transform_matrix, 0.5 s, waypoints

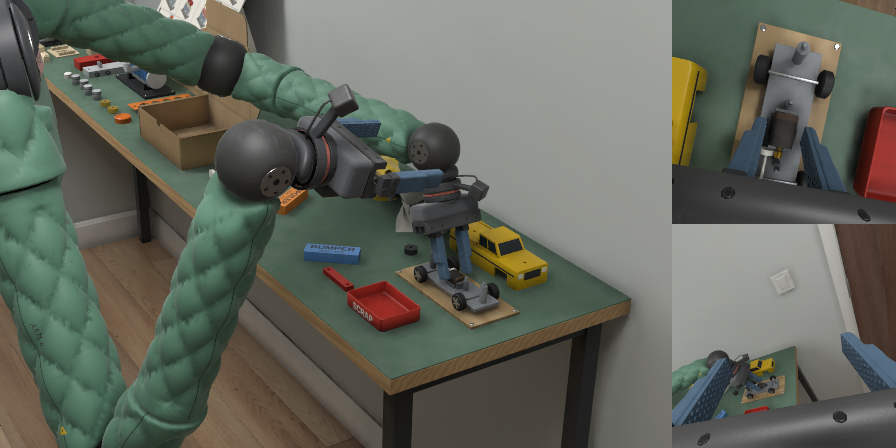R 537 -465 442, 92 33 -20, 29 -93 -21, 110. L 804 -72 46, 7 -36 -93, -98 -20 0, 36. Base. Camera 71 -1605 935, 29 85 -43, 95 -32 0
right matrix: 0.255 0.287 0.923 0.537 -0.136 -0.935 0.328 -0.465 0.957 -0.209 -0.199 0.442; gripper: 0.110
left matrix: 0.190 -0.979 0.071 0.804 -0.911 -0.202 -0.358 -0.072 0.365 0.003 -0.931 0.046; gripper: 0.036
base: 0.000 0.000 0.000

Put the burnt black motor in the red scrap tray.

right matrix: 0.256 0.287 0.923 0.537 -0.135 -0.935 0.328 -0.465 0.957 -0.208 -0.200 0.442
left matrix: 0.190 -0.979 0.071 0.804 -0.912 -0.203 -0.357 -0.073 0.364 0.003 -0.931 0.043; gripper: 0.020
